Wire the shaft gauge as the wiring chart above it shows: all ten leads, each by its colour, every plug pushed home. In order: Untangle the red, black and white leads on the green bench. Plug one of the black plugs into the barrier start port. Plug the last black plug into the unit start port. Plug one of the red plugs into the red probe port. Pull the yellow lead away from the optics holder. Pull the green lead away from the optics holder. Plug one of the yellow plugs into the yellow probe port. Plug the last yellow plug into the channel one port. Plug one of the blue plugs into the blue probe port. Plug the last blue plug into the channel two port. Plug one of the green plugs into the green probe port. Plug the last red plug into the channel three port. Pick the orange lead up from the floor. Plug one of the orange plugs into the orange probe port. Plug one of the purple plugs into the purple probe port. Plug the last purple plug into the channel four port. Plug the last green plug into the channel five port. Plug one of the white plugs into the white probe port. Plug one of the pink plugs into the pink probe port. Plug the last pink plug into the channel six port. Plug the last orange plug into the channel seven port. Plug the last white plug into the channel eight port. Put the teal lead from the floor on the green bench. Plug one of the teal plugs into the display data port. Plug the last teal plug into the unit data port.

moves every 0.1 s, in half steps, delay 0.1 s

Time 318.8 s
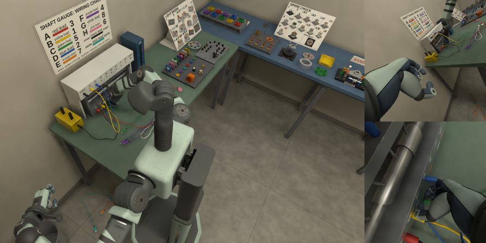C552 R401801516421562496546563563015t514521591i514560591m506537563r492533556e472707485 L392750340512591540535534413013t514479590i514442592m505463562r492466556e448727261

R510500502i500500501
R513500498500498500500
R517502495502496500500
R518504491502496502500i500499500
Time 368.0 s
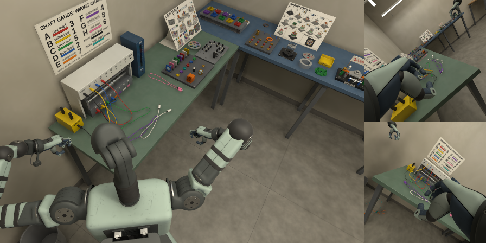C552 R538750418458591499425466556013t514521591i514558592m505537563r492534555e567665371 L388750396541591511444534424013t514479590i514442592m505463562r492466556e350726308

hold
hold
hold
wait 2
R501504496 L501504496
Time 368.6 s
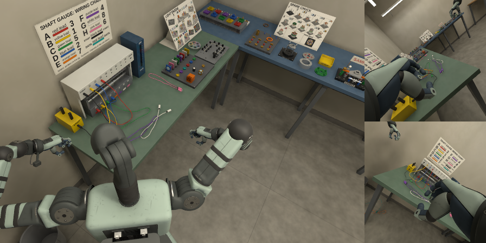C552 R538750418458591499425466556013t514521591i514558592m505537563r492534555e567665371 L388750396541591511444534424013t514479590i514442592m505463562r492466556e350726307

R500512498e500514500 L500512498e500510502
R500520498e500522500 L500518498e500520502
R500524498e500528500 L500524498e500528502
R500528498e500532500 L502530498e500530502
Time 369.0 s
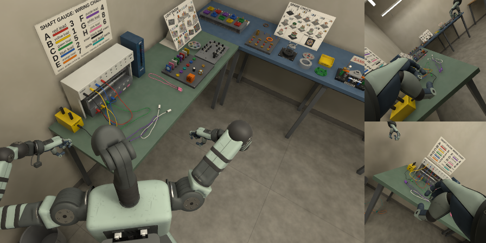C552 R538753418458591499425466556013t514521591i514558592m505537563r492534555e567669372 L388753396541591511444534424013t514479590i514442592m505463562r492466556e350730308

R502538498e500540500 L502538498e500536500
R502544498e500546502 L500542498e500542500
R500550498e501548504 L501548496e500546500
R500552498e503550507 L500552498e500546500
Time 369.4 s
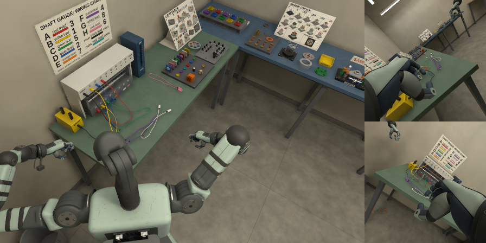C552 R538760418458591499425466556013t514521591i514558592m505537563r492534555e567675372 L388761396541591511444534424013t514479590i514442592m505463562r492466556e350736307

R500548498e501548504 L500548498e500542500
R500546498e502546502 L500546498e500542500
R501542496e500544500 L503542496e500542500
R501542496e500544500 L503540496e500542502
